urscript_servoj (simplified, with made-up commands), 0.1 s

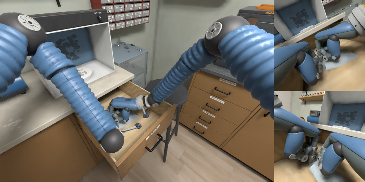R joints 104 -1 23 91 -89 41 39, 571 152 691, -19 51 -84, 41 82 40, 0, tips 37 70 129, 32 77 198, 11 70 119, -18 64 107. L joints 105 5 38 130 48 92 -5, 519 149 686, 26 3 -96, -78 -59 -23, 0, tips 37 -69 129, 32 -76 198, 10 -70 120, -19 -64 107. Torso joints 151. Camera 105 -1 1325, 77 -2 -64, -2 -100 0
right: servoj([1.8237, -0.0100, 0.3935, 1.5850, -1.5608, 0.7198, 0.6737])
right: rq_move(255)
right: set_thumb([0.037, 0.070, 0.129])
right: set_index([0.032, 0.077, 0.198])
right: set_middle([0.011, 0.070, 0.119])
right: set_ring([-0.018, 0.064, 0.107])
left: servoj([1.8327, 0.0911, 0.6669, 2.2757, 0.8377, 1.5991, -0.0819])
left: rq_move(255)
left: set_thumb([0.037, -0.069, 0.129])
left: set_index([0.032, -0.076, 0.198])
left: set_middle([0.010, -0.070, 0.120])
left: set_ring([-0.019, -0.064, 0.107])
set_torso([0.151])

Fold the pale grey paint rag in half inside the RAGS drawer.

right: set_thumb([0.038, 0.070, 0.129])
right: set_index([0.032, 0.076, 0.198])
left: servoj([1.8182, 0.0855, 0.6586, 2.2657, 0.8273, 1.5992, -0.0752])
left: set_thumb([0.037, -0.071, 0.128])
left: set_index([0.032, -0.077, 0.198])
left: set_middle([0.011, -0.070, 0.120])
left: set_ring([-0.018, -0.065, 0.107])
